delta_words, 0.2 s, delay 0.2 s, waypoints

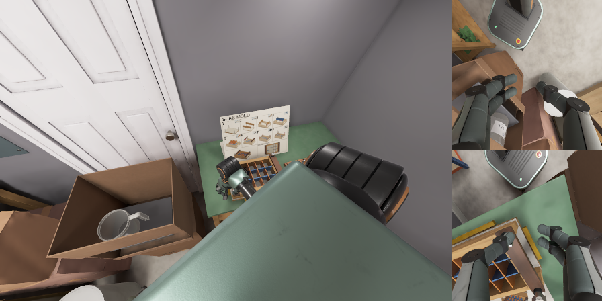R 12 727 286, 0 100 -1, -99 0 13, 36, tips 0 -29 146, 12 25 147, -12 25 147. L -272 706 -120, 0 100 0, -40 0 -92, 30, tips 0 24 146, 12 -23 147, -12 -23 146. Base. Camera 1687, 0 80 60, 100 0 0

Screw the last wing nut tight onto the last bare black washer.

R right 27 away 30 tipaway 1 cw 14 close 5t500504499i500501500m500501500 L away 1 ccw 1 close 1t500500500i500500500m500501501 B500499500
